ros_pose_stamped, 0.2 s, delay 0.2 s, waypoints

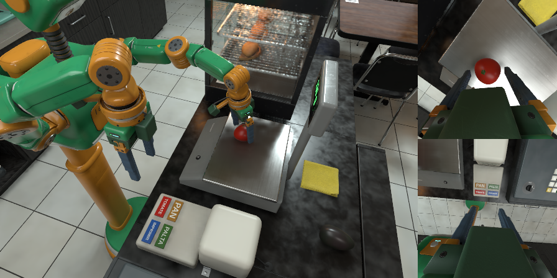R 366 -189 343, 0 0 -100, 0 -100 0, 53. L 515 149 143, 15 14 -98, 72 -69 1, 80. Camera 584 -428 767, -20 62 -76, 95 32 1
right_pose: {position: {x: 0.3663, y: -0.1885, z: 0.3428}, orientation: {x: 1.000, y: -0.001, z: -0.001, w: 0.001}}
right_gripper: {position: 0.0529}
left_pose: {position: {x: 0.5152, y: 0.1494, z: 0.1434}, orientation: {x: -0.914, y: -0.391, z: -0.099, w: 0.036}}
left_gripper: {position: 0.0800}

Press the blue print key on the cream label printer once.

right_pose: {position: {x: 0.3693, y: -0.2042, z: 0.2594}, orientation: {x: 1.000, y: 0.000, z: 0.001, w: 0.000}}
right_gripper: {position: 0.0138}
left_pose: {position: {x: 0.4991, y: 0.1413, z: 0.2216}, orientation: {x: -0.913, y: -0.395, z: -0.098, w: 0.033}}
